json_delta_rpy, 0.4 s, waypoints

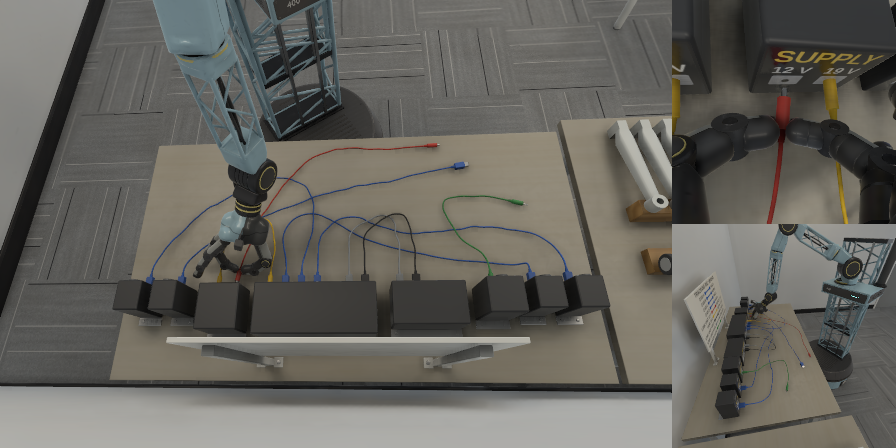R 605 -515 41, 38 -57 -73, -63 -73 24, 4, tips 0 -16 158, 30 94 177, 0 12 161, -30 94 177. Base. Camera 992 -383 976, -36 14 -92, 53 85 -7

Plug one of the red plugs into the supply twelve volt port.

{"arm": {"position": {"x": 4.7, "y": -3.3, "z": 1.4}, "rotation": {"roll": 0.0, "pitch": 0.0, "yaw": 0.5}, "grip": 0.00, "thumb": {"thumb_x": 0.0, "thumb_y": 7.1, "thumb_z": -4.5}, "index": {"index_x": 0.0, "index_y": 0.0, "index_z": 0.1}, "middle": {"middle_x": 0.0, "middle_y": -11.5, "middle_z": -7.5}, "ring": {"ring_x": 0.0, "ring_y": -0.1, "ring_z": 0.1}}}
